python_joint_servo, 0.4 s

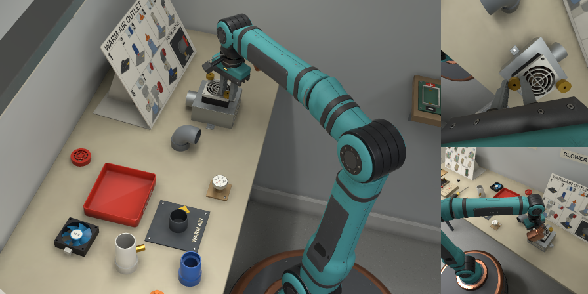R joints 44 -8 107 0 81 73, 433 -353 113, 0 0 -100, 90 -44 0, 25. Camera 187 1046 1326, 12 -69 -71, -96 -25 8
arm.servo_j([0.761, -0.141, 1.860, 0.003, 1.417, 1.267])
arm.gripper.move(0.025)

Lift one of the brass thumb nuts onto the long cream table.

arm.servo_j([0.761, -0.139, 1.857, 0.002, 1.424, 0.277])
arm.gripper.move(0.000)
